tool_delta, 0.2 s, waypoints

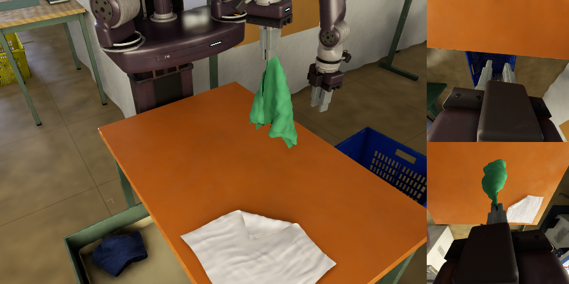R 125 335 769, 7 100 -3, 74 -7 -67, 2. L 312 558 883, -1 100 0, -45 0 89, 26. Base. Camera 1481, -2 62 79, 100 3 0

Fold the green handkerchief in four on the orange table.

R506504499499500498501 L490492501501500508500 B500500500
